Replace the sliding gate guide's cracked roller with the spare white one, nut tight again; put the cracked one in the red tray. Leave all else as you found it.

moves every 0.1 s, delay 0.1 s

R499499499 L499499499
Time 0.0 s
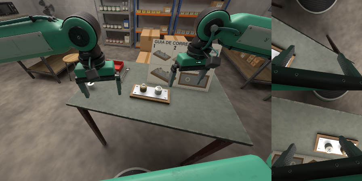C545 R552571331500600499401500486110e639530301 L470571316499600499401499486110e380529299

B503501495
B511503482
L500500500 B521505466
B530507451
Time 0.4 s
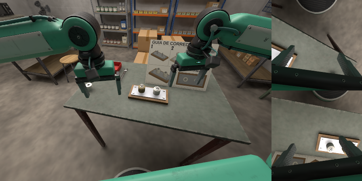C544 R552571331500600500401500486110e638530303 L470571316499600500401499486110e380529298

B537508440
B540508434
B541508432
B538508437
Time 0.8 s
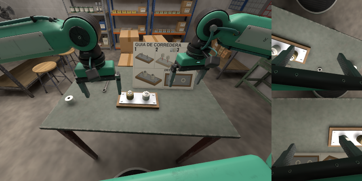C545 R552571331501600499401500486110e638530302 L470571316500600499401499486110e380529294

B533507445
B525505459
B515504475
hold
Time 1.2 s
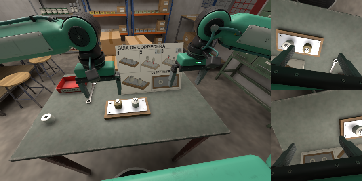C545 R552571330500600499401500486110e639530300 L470571315499600499401499486110e380529297

hold
hold
hold
hold
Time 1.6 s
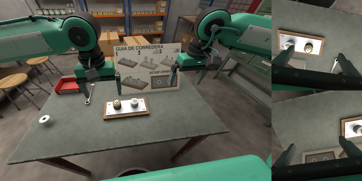C545 R552571331500600500401500486110e639530301 L470571316499600500401499486110e380529300

R494502501500508500494 L492505507500500500493
R488503501501517500483 L484509514501500499478
R481506504501526500500 L473516523
R476508506500533500488e482490516 L466521530500501500485
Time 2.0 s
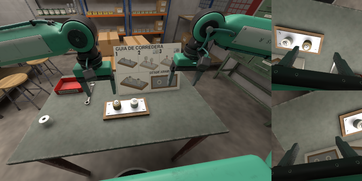C545 R548573332500600500400500509093e636529304 L464575322500600500401500486088e375533297

R474510506499536501500e480488516 L463524534
R474509506500537501488 L463524535501500500485
R475509506500538500500 L462524536
R475510506500538500488 L462524536501500500494
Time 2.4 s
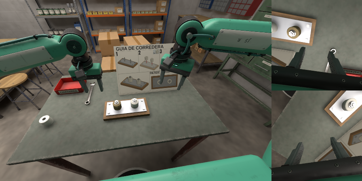C545 R537578335500600499420501560069e627524311 L448586337501600499401501486058e368543292

R474510506500538500500e475490516 L462524536
R475510506500538500489e476489514 L463524535501501501500
R475509506501538501500e476490513 L464522534
R475509506501538501488e475491513 L466521532
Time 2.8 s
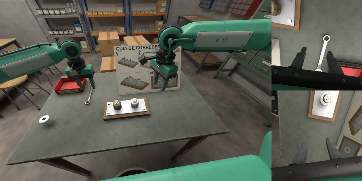C545 R527582338501600499459501591046e619521316 L434595351500600499401500487052e365548290

R475510507500538500500e473492513 L474516525
R475510507500538500500e472493513 L483511517
R475509506500537500500e473493512 L492504508
R476509505500537501500e472493511
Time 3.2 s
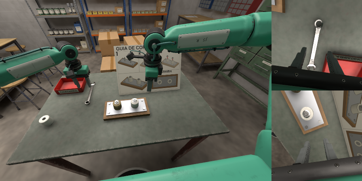C545 R517586341501600500514500599034e608516321 L424602360500600499401500487052e364552289

R475510506500538501500e472494510
R475510506500538500500 L501499499
R476510506500537500500
R477509506501535500500
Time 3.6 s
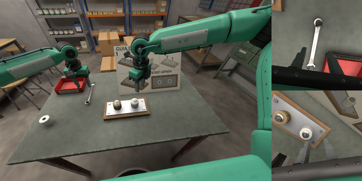C545 R504592344501600499570500572034e593513326 L423602360500600500401500487052e364552289

R483507504501527500500
R489504502500519500500
R495502501500510501500
hold
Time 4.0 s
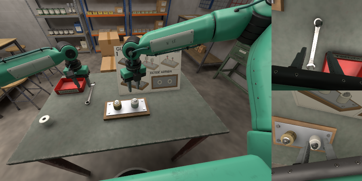C545 R499594346501600500588500547034e586512327 L423602360500600500401500487052e364552289

R501499499
hold
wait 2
R501498499 L502498499
R502498498
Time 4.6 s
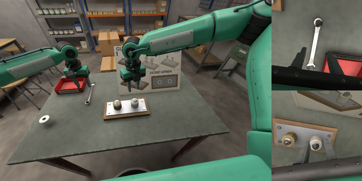C545 R499594346500600500588500547034e586512327 L423602360500600500401500487052e364552289

hold
hold
hold
L502511501500500500486
L503524503500500500484
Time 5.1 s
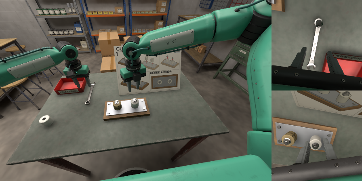C545 R499594346500600500588500547034e587512327 L424602360500600500401500487052e364552289

L503536505e504513505
Re497498500 L503540505
L503535503
L502524500
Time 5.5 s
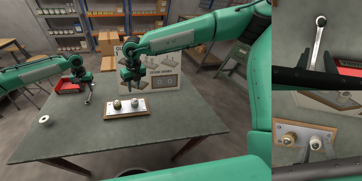C545 R499594346500600500588500547034e586511327 L425616363500600500401500487036e366556291

L500512499
hold
hold
L500501499500499500464
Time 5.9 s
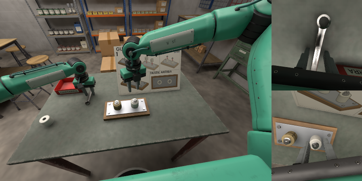C545 R499594346500600500588500547034e586511327 L425622363500600500401500487036e366560292

hold
L501501499500500500500
hold
hold
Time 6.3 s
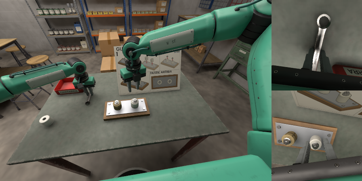C545 R499594346500600500588500547034e586511327 L425622363500600500401500487017e366560292

hold
L501488498500501500500
L502474496500503500500
L506466485500511500500
L510467473501519500500
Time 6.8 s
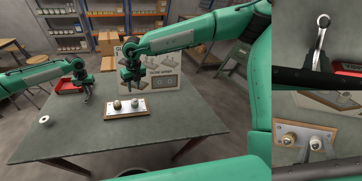C545 R499594346500600500588500547034e586511327 L425616362500600500400500490017e366558291

L513474464500526500500
L514481459500530500500e492491489
L515485457500532500500
L515485457499532500500
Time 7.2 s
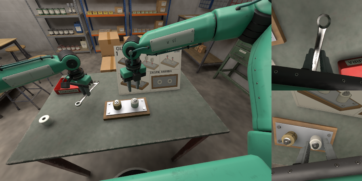C545 R499593346500600500588500547034e586510327 L431604344500600501407500536017e360551284

L516484458499532500500
L515485457500531500500
L515486457500532500500
L515487458500531500500e497494495
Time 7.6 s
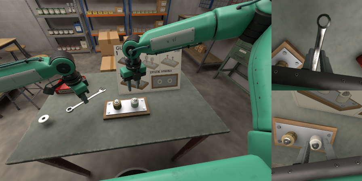C545 R499593346500600500588500547034e586510327 L437599328500600501429500570017e358550281

L516493465499527500500e502493501
L517500475499522500500e504499506
L516511489500513500500e508507511
L514516500500506500500e507510512
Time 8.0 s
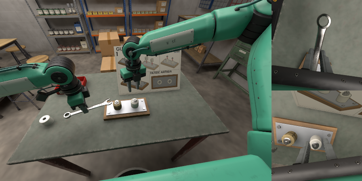C545 R499594346500600500588500547034e586511327 L444600316500600500460500592017e359551282

L508512502e505507508
Le502503503
hold
L501499498
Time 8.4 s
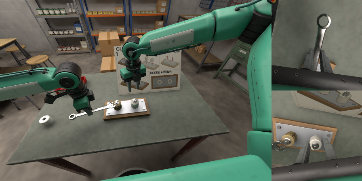C545 R499594346500600500588500547034e586511327 L446604317500600500462500592017e360552284

hold
L502499502
L503498504
L504498504
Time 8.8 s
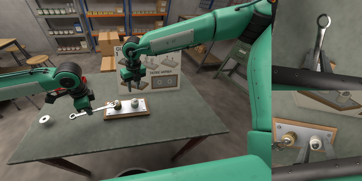C545 R499594346500600500588500547034e586511327 L446604317500600500462500592017e360552284

L504499503501499500500
L504499502
L505499502
L505499503
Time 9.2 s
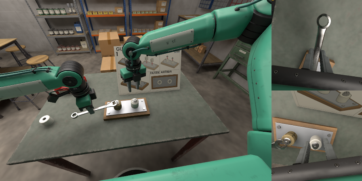C545 R499594346500600500588500547034e586511327 L448604319500600500461500592017e362552286

L505499503500501500500
L505498502
L505498502
L505499502
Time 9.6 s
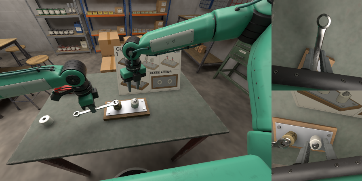C545 R499594346500600500588500547034e586511327 L450604321500600500461500592017e364552288

L504499502
L503499501
hold
hold
hold
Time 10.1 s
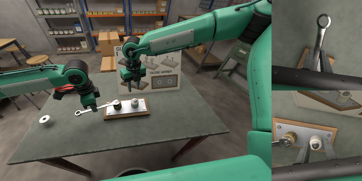C545 R499594346500600500588500547034e586511327 L451604322500600500461500592017e364552289

L504499495500495500500
L506499490500489500500
L509498487500484499500e503495502
L512499483500480499500e505495504
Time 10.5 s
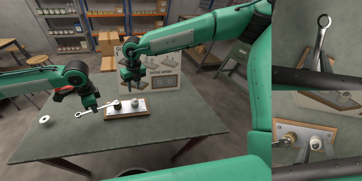C545 R499594346500600500588500547034e586511327 L452603319500600500453499588017e365552289

L517499480500476499500
L520499479499473499500
L522499481499472499500
L522499484499474499500
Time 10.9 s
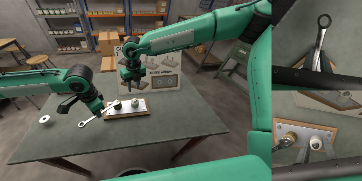C545 R499594346500600500588500547034e586511327 L458603312499600501426499567017e367550292

L519499488499479499500
L515499492499485499500
L508499496500492499500
hold
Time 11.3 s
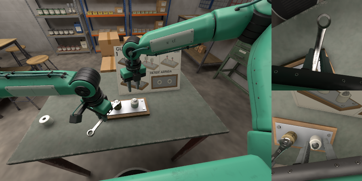C545 R499594346500600500588500547034e586511327 L464603308500600500410500543017e373549298

hold
L499498489
L497496478
L496486475e494490493
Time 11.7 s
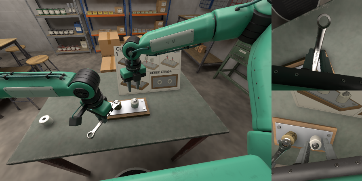C545 R499594346500600500588500547034e586511327 L464603305500600500410500543017e372549297

L494477481500499500500e494483491
L490482499499496500500
L484494518499493500500
L478505536500490500500
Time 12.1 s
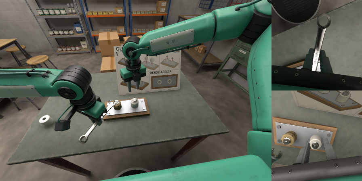C545 R499594346500600500588500547034e586511327 L460597302500600500408500539017e369544294

L473510548501488500500
L470512553501487500500
R500499498500501500500 L469512554501487501500
R493499494500508500500 L470512553501487501500e497507497
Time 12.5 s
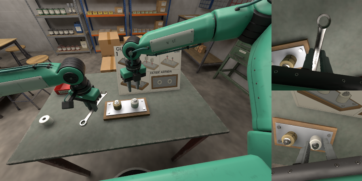C545 R499594346500600500588500547034e586511327 L447602325501600499402501520017e362551287

R484499490500515500503 L470512554501487501500e501504501
R474499484500524500500 L469512554501486501500e503504504
R467499480500531500500 L470511554501486500500
R464498479500533500500 L471511552501487500500
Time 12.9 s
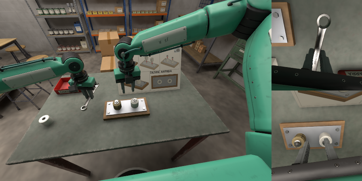C545 R490593341500600500598500521037e579508326 L435607345500600499400500502017e362552287

R466501479500531500500 L474513548502488501500
R476511485500523500500 L483520533502492501500
R487522490500515500500 L492527518501496500500
R495525495500507501500 L498526507e504511504
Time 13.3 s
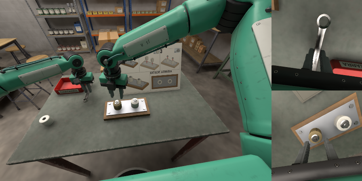C545 R478597334501600500598499482037e564503325 L425615362501600500401501487017e366556291

R499522498 L501519501e502506502
R501513499 L501509499
L501503499501499501516
hold
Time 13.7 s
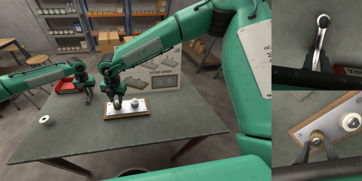C545 R477605333500600500598500478037e559506327 L425622363500600500401500487017e366559291

R501499499 L501501499500500500500
hold
L500499499
L500490499
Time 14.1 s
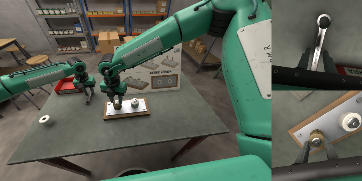C545 R477605333500600500598500478037e559506327 L425622363500600500401500486033e366559292

L500477499
L500461497
L498450494
L493449487e494478492
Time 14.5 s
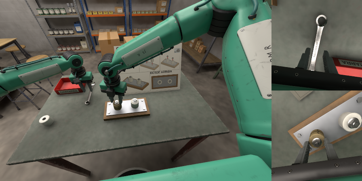C545 R477605333500600500598500478037e560506327 L424608362500600501401500486033e365554290

L487455481499500500517
L486467481
L490480485
L496490492
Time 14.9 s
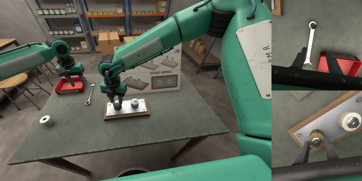C545 R477606333500600500598500478037e559507327 L419595356501600500401501486050e361549285

hold
hold
hold
R501499499500498500500
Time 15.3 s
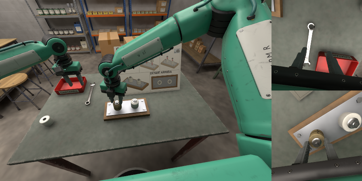C545 R477606333500600500598500478037e559507327 L418593354501600500401500487050e360548283

R501499500500497500463
R501499500500498500500
hold
hold
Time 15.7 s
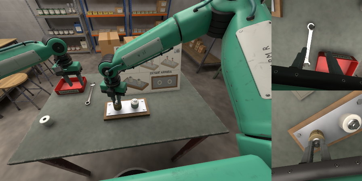C545 R477606333500600500598500481017e560507328 L418593354500600500401500487050e360548283

R501499499500496500500 L500499499
R501499499500479500500
R501499499500460500500
R501499499500450501500
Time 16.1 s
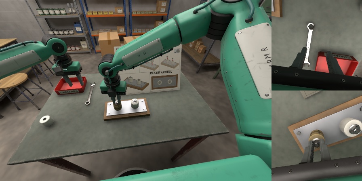C545 R477606333501600500600499502016e560508328 L418593354501600500401501487050e360548283

R501499499500449501500
R501499500501449501500e506517507
R501499500501448501500
R502499500500449501500
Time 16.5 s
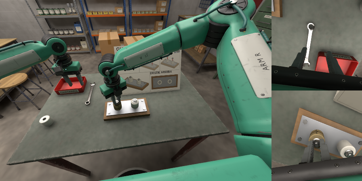C545 R477605333500600500570500571016e564515332 L418593354501600500401500487050e360548283

R502499500500449500500
R502499500501449500500e504513505
R502499500500448500500
R502499500500449500500
